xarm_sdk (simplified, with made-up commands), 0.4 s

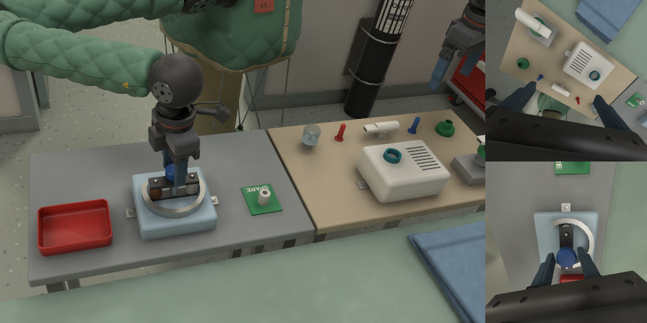R 574 -599 107, 0 1 -100, 99 -13 0, 43. L 742 -21 252, 0 0 -100, 0 -100 0, 110. Camera 1117 -939 752, -53 50 -68, 59 79 12
right.set_servo_cartesian([574.2, -598.5, 107.4, -179.8, -0.3, 82.6])
right.set_gripper_position(332)
left.set_servo_cartesian([742.2, -21.1, 252.2, -179.9, 0.1, 0.0])
left.set_gripper_position(850)

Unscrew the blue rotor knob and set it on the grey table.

right.set_servo_cartesian([574.7, -598.6, 107.2, -180.0, -0.1, 57.5])
right.set_gripper_position(23)
left.set_servo_cartesian([742.1, -21.2, 252.3, -179.9, 0.0, 0.0])
